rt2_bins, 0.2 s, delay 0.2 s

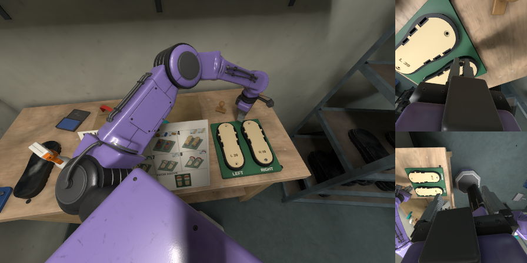R 420 -260 449, 0 0 -100, -62 -78 0, 94. L 617 124 95, 0 0 -100, 100 -2 0, 12. Base. Head 34 55. Camera 110 40 649, 47 32 -82, 56 -83 0

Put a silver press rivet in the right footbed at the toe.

0 128 128 128 128 128 128 0 132 123 120 127 128 131 232 128 128 128 128 128
